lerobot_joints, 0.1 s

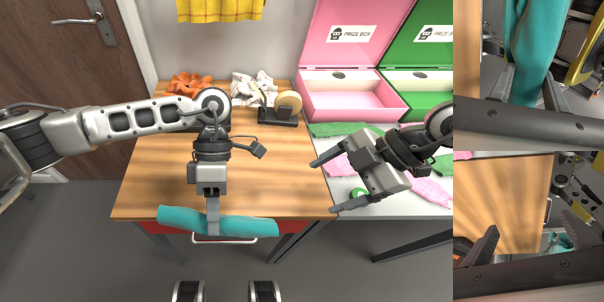R joints 39 79 -53 128 -81 62 119, 316 -206 878, 0 53 -85, -98 -15 -9, 90. L joints 65 20 -83 101 -71 99 -5, 243 24 872, -67 0 -74, -74 -1 67, 39. Torso joints 383. Base. Head 0 52. Camera 115 0 1249, 62 0 -79, 0 -100 0
{"right_j1.pos": 38.7, "right_j2.pos": 78.9, "right_j3.pos": -52.9, "right_j4.pos": 127.8, "right_j5.pos": -80.9, "right_j6.pos": 62.5, "right_j7.pos": 119.1, "right_grip.pos": 82, "left_j1.pos": 65.3, "left_j2.pos": 19.7, "left_j3.pos": -82.5, "left_j4.pos": 101.5, "left_j5.pos": -71.1, "left_j6.pos": 99.2, "left_j7.pos": -5.0, "left_grip.pos": 36, "t1.pos": 382.6, "forward.pos": 0.0, "left.pos": 0.0, "turn_left.pos": 0.0, "pan.pos": 0.0, "tilt.pos": 52.0}

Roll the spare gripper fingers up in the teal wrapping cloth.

{"right_j1.pos": 38.7, "right_j2.pos": 78.9, "right_j3.pos": -52.9, "right_j4.pos": 127.8, "right_j5.pos": -80.9, "right_j6.pos": 62.5, "right_j7.pos": 119.1, "right_grip.pos": 82, "left_j1.pos": 63.7, "left_j2.pos": 19.6, "left_j3.pos": -83.4, "left_j4.pos": 100.7, "left_j5.pos": -71.8, "left_j6.pos": 98.7, "left_j7.pos": -6.2, "left_grip.pos": 27, "t1.pos": 382.6, "forward.pos": 0.0, "left.pos": 0.0, "turn_left.pos": 0.0, "pan.pos": 0.0, "tilt.pos": 52.0}
